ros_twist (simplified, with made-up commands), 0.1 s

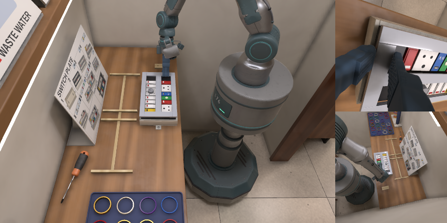R 361 -213 924, 16 36 -92, 37 84 40, 23. Base. Camera 766 616 1731, -30 -57 -76, -91 42 4

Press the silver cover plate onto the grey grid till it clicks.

twist: {linear: {x: 0.003, y: -0.001, z: -0.008}, angular: {x: -0.04, y: 0.02, z: 0.00}}
gripper: {position: 0.000}
cmd_vel: {linear: {x: 0.000, y: 0.000}, angular: {z: 0.00}}
